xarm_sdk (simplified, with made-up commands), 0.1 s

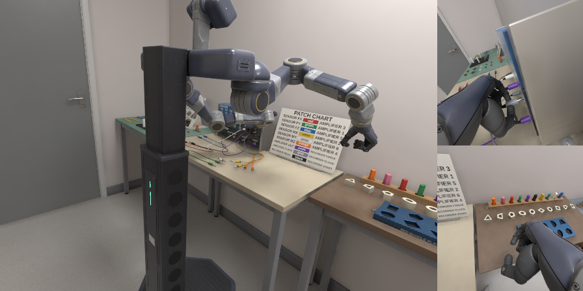R 419 -439 249, 11 42 -90, 81 -57 -17, 11, tips 17 29 106, 17 66 107, 6 43 74, -10 40 66, -22 39 60. L 661 219 112, 35 26 -90, 4 -97 -26, 1, tips 18 -36 106, 19 -58 107, 6 -45 62, -10 -44 55, -22 -42 50. Base. Camera -515 -715 496, 65 70 -30, 74 -67 6
right.set_servo_cartesian([418.8, -439.5, 248.9, -169.2, -23.8, 50.5])
right.set_gripper_position(98)
right.move_thumb(17.0, 28.6, 106.1)
right.move_index(17.4, 66.0, 107.3)
right.move_middle(6.3, 43.3, 74.3)
right.move_ring(-10.2, 40.3, 65.6)
right.move_little(-21.6, 38.8, 59.5)
left.set_servo_cartesian([660.9, 219.3, 111.9, -163.9, -20.4, -3.6])
left.set_gripper_position(9)
left.move_thumb(18.0, -35.8, 105.7)
left.move_index(18.5, -58.3, 107.4)
left.move_middle(6.4, -45.4, 61.7)
left.move_ring(-9.9, -44.0, 55.0)
left.move_little(-22.1, -42.3, 50.2)
base.move(0.0, 0.0, 0.0)

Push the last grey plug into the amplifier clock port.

right.set_servo_cartesian([418.9, -439.5, 248.8, -169.2, -23.8, 50.5])
right.set_gripper_position(96)
right.move_thumb(16.6, 28.0, 106.1)
right.move_index(17.1, 65.7, 107.2)
right.move_middle(6.1, 43.5, 74.6)
right.move_ring(-10.3, 40.3, 65.4)
right.move_little(-21.4, 38.8, 59.5)
left.set_servo_cartesian([664.7, 218.8, 113.3, -163.9, -20.4, -3.6])
left.set_gripper_position(2)
left.move_thumb(20.0, -44.8, 101.7)
left.move_index(20.3, -49.2, 102.3)
left.move_middle(6.4, -45.4, 61.5)
left.move_ring(-9.9, -43.0, 55.0)
left.move_little(-21.6, -42.0, 50.7)
base.move(0.0, 0.1, 0.0)
